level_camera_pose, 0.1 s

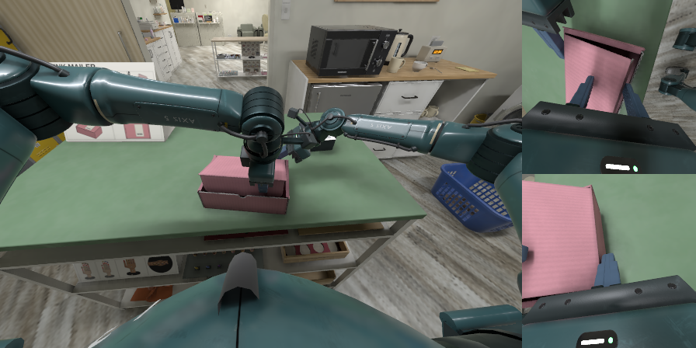R 37 360 442, -76 64 7, 9 0 100, 0. L 8 313 308, 3 94 33, -9 33 -94, 53. Base. Head -5 44. Camera 1286, 0 70 72, 100 0 0
R509590361424564507509500600000 L502578327503594533491533406053 B500500500 E500500

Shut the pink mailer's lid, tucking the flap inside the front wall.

R509590360424564506509500600000 L502580326502597526490526404078 E501500
